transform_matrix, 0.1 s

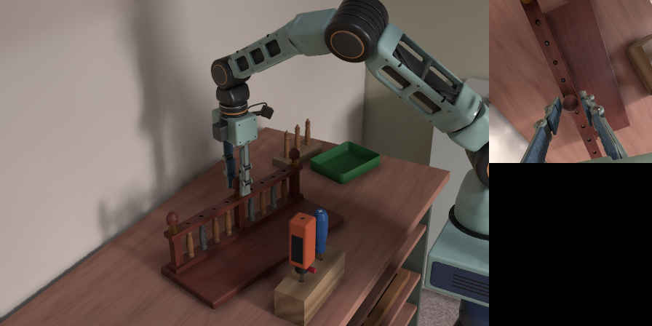R 587 40 160, -1 0 -100, -93 36 1, 39. Base. Camera -139 1143 938, 47 -74 -48, -85 -52 -4
matrix: -0.363 -0.932 -0.009 0.587 -0.932 0.363 0.001 0.040 0.003 0.009 -1.000 0.160; gripper: 0.039
base: 0.000 0.000 0.000

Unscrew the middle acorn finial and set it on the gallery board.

matrix: -0.758 -0.652 -0.008 0.588 -0.652 0.758 0.006 0.040 0.002 0.009 -1.000 0.160
